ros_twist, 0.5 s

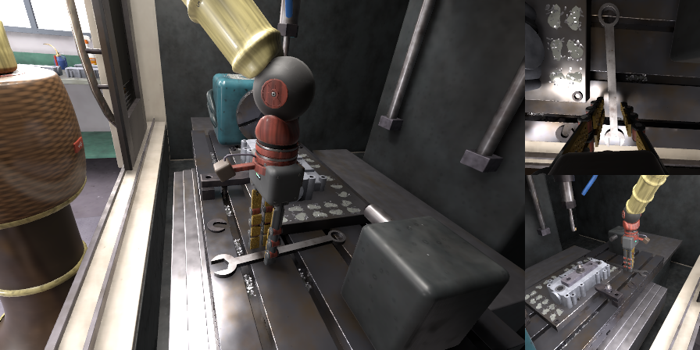R 623 -459 29, 0 0 -100, 10 -99 0, 34. Camera 494 -785 359, 29 84 -47, 96 -28 8

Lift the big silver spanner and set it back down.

twist: {linear: {x: -0.001, y: -0.001, z: -0.013}, angular: {x: 0.00, y: 0.00, z: -0.01}}
gripper: {position: 0.034}
